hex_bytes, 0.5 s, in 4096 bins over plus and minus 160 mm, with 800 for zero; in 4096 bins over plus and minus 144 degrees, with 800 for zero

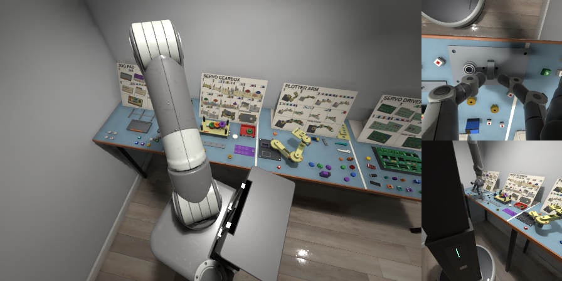R -209 808 548, -7 100 1, -98 -7 20, 21, tips 0 -23 175, 30 124 158, 0 21 178, -30 124 157. Base. Head -64 56. Camera 874, 0 83 56, 100 0 0

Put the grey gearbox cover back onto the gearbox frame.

7FC7EC9A1800800800DEF80081C7FF8008008008007DC7F9800800800800800800800800
